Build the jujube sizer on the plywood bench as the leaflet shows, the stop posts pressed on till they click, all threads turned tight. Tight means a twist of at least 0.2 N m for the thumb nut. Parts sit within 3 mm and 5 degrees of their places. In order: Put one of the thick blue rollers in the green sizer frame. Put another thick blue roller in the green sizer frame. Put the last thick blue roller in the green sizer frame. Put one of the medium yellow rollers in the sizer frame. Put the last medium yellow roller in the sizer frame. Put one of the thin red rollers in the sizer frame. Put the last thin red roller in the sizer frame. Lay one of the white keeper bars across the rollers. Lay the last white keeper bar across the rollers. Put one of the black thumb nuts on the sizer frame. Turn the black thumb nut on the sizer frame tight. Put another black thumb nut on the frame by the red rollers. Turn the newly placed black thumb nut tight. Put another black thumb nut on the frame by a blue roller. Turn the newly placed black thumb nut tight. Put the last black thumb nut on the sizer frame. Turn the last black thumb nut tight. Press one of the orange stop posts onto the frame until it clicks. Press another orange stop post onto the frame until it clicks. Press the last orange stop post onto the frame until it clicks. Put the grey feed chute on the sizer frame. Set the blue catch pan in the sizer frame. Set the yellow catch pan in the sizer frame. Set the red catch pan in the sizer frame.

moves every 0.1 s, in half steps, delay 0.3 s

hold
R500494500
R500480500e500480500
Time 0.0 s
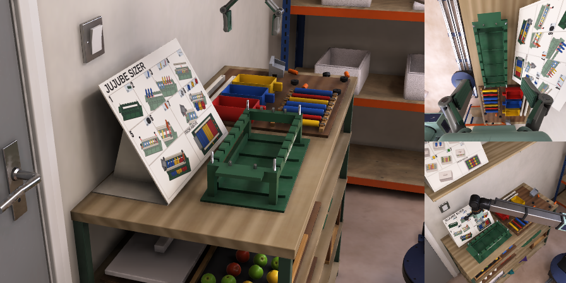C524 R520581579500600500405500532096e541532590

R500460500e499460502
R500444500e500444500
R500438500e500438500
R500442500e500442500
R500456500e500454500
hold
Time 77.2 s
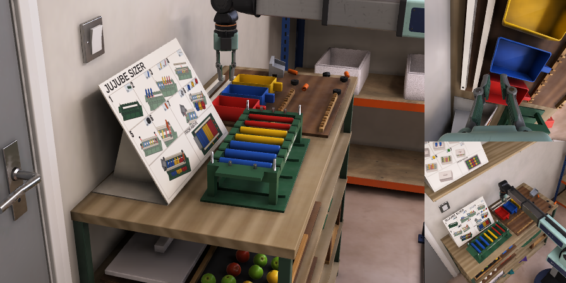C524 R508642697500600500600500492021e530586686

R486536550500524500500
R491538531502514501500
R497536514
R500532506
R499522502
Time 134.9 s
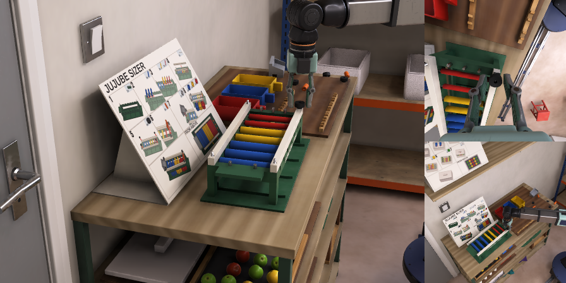C524 R556638625500600501596500527034e579582634

R500500500501352498500
R500500500501352498500
R500500500501352498500
R500500500500352500500
R500500500500352500500
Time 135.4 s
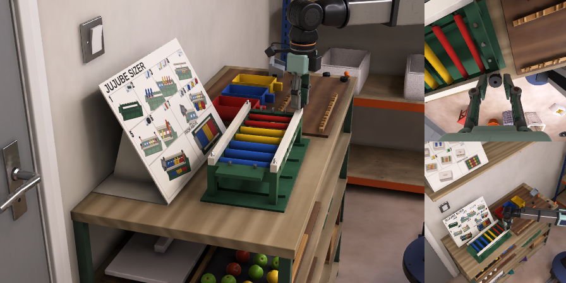C524 R556638625500600500539500592034e579582634

R500500500500352500500
R500500500500352500500
R500500500500352500500
R500500500500352500500
R500500500501352498500
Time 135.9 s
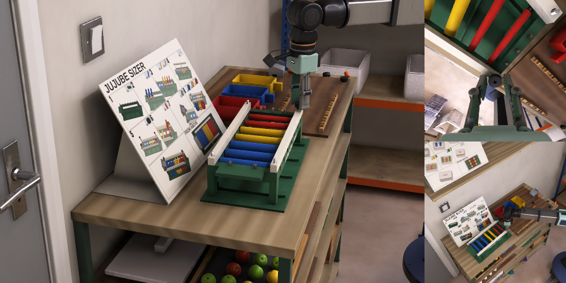C524 R556638625500600500443500583034e579582634

R500500500501352498500
R500500500500352500500
R500500500500352500500
R500500500500352500500
R500500500500356500466
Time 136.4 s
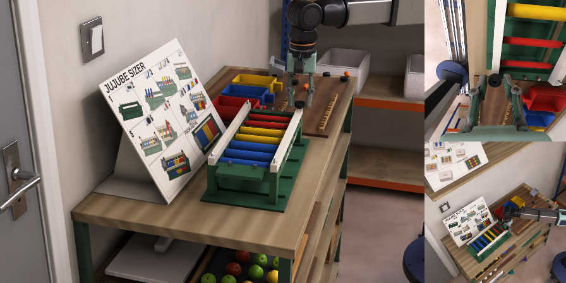C524 R556638625500600500400500497034e579582634

R500500500500372500500
R500500500500398500500
R500500500500454500500
R500500500500514500500
R500500500500574500500
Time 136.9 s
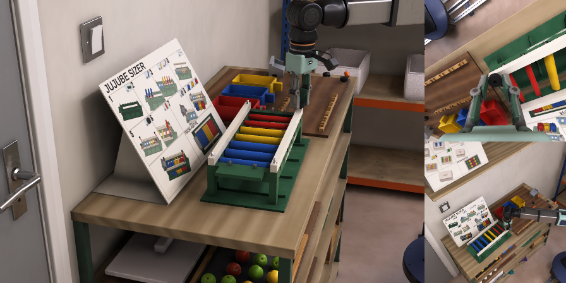C524 R556638625500600500441500419024e579582634

R500500500500612500500
R500500500500634500500
R500500500500644500500
R500500500500646500500
R500500500500648500500
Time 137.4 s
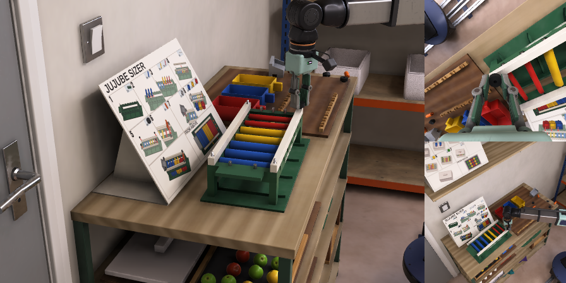C524 R556638625500600500414500449024e579582634

R500500500500648500500
R498500499500648500500
R498500499500648500500
R498500499500648500500
R498500499500648500500
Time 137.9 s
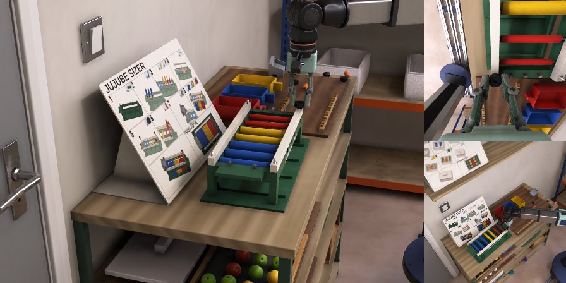C524 R556638625500600500410500544024e579582634

R498500499502648501500
R498500499502648501500
R498500499500648500500
R497500501500648500500
R497500501500648500500
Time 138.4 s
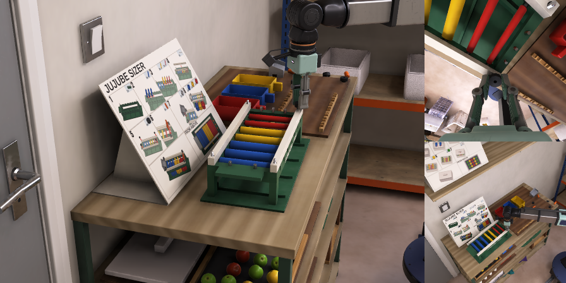C524 R556638625500600500488500599024e579582634

R497500501500648500500
R497500501500644500500
R497500501502630501500
R497500501502608501500
R499500502502572501500
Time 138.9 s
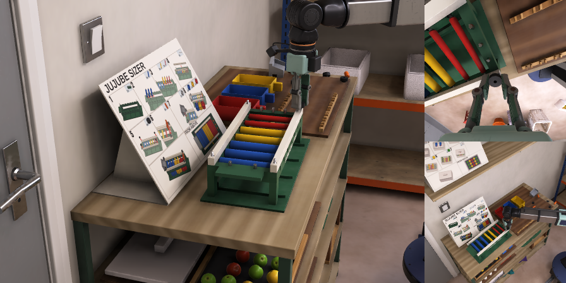C524 R556638625500600500576500565024e579582634

hold
hold
hold
hold
hold
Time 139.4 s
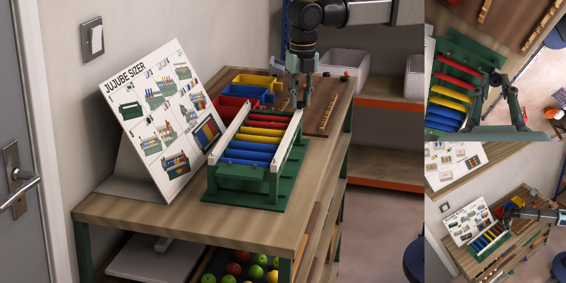C524 R556638625500600500597500523024e579582634

R499500502500504500514
hold
hold
hold
hold
hold
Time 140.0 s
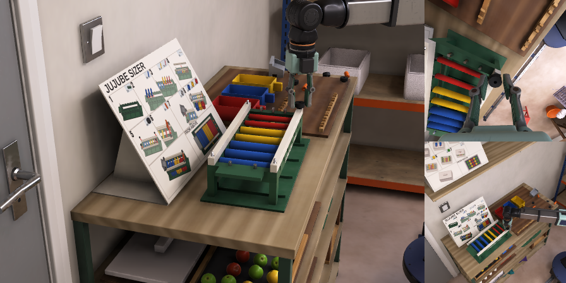C524 R556638626500600500598500521038e579582634

R499476502500498500500
R500452511500492500500
R505448544500476500500
R511462581500456500500
R513484614500438500500
R514500631500428500500
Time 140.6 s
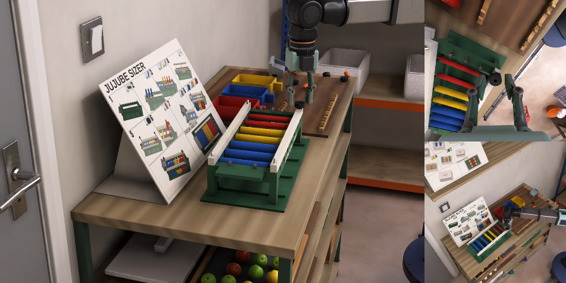C524 R556634626500600500597500523038e579578636

R515510638500424500500
R515518640500422500500
R515520640500422500500
R515522640502422501500
R516522640502422501500
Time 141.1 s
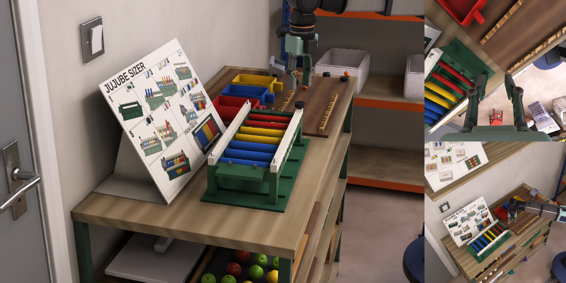C524 R558632648500600500580500561038e583577657

R516522640502422501500
R516522640500422500500
R516522640500422500500
R516522640502420501500
R516522640502420501500
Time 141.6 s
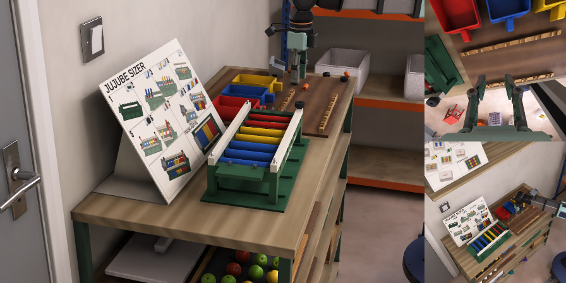C524 R561636676500600500538500592038e586581680

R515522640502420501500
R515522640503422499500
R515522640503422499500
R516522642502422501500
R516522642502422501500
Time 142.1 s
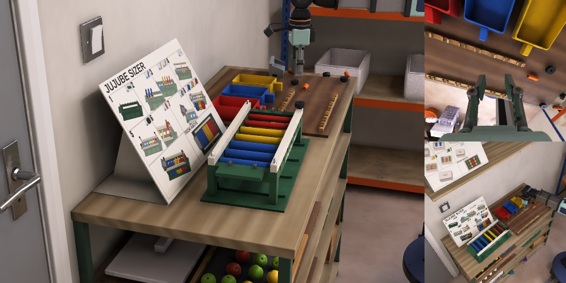C524 R564641703500600499486501599038e589585703

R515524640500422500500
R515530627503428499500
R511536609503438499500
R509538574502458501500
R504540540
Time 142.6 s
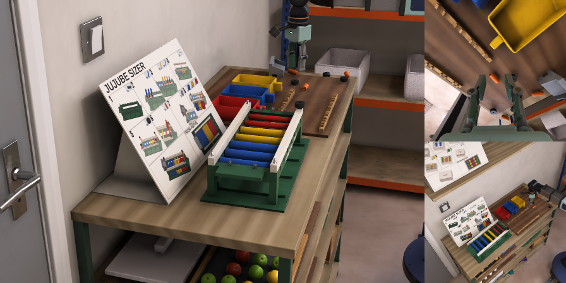C524 R567645731500600500438500579038e591588726

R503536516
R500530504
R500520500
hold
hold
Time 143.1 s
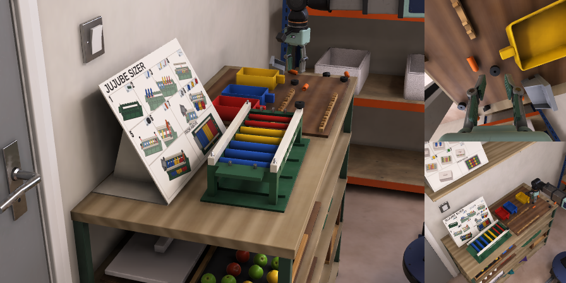C524 R568652743500600500422500562038e592595734

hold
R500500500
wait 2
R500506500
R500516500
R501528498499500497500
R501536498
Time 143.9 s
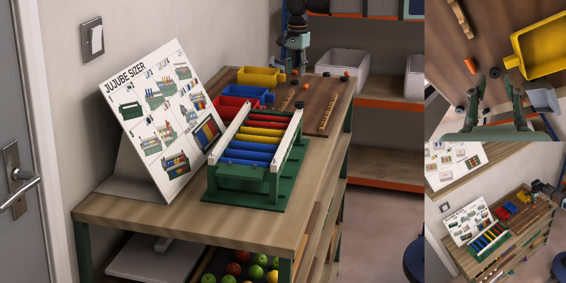C524 R568654743499600500422499562038e592596734

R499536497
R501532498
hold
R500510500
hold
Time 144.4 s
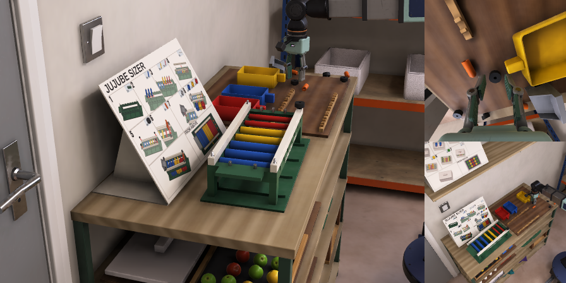C524 R568660742501600500422501562038e591601734

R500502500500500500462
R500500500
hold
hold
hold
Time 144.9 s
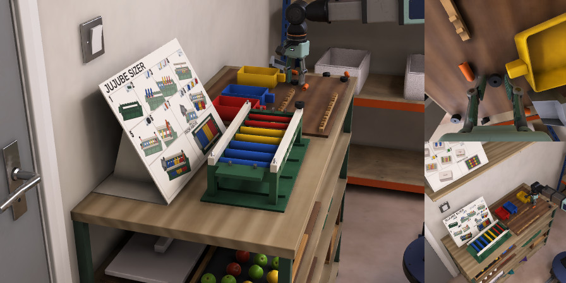C524 R568662742501600500422501562038e591602734

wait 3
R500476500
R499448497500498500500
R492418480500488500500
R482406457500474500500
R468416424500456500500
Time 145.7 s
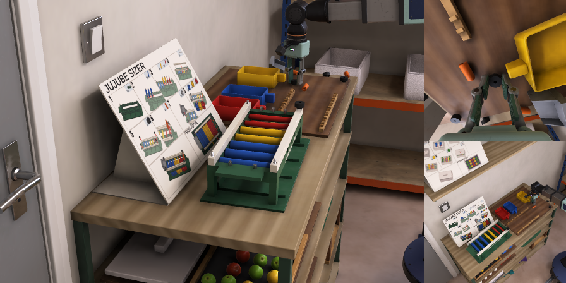C524 R568660742501600500422501562026e591600734

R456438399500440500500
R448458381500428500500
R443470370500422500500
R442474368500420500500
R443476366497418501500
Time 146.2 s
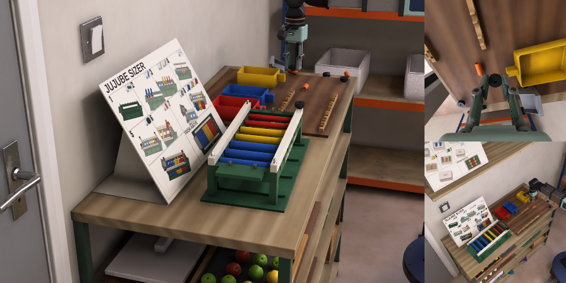C524 R563645731501600500409500542026e586587722

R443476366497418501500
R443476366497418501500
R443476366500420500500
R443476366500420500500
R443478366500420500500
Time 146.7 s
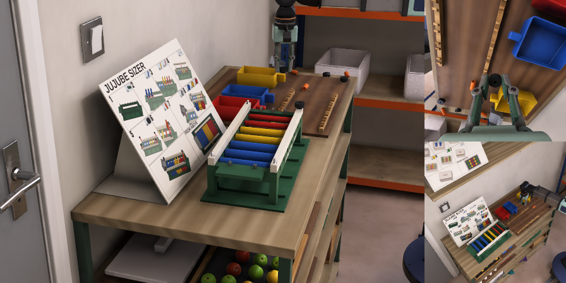C524 R552640705500600500401500488026e576583700

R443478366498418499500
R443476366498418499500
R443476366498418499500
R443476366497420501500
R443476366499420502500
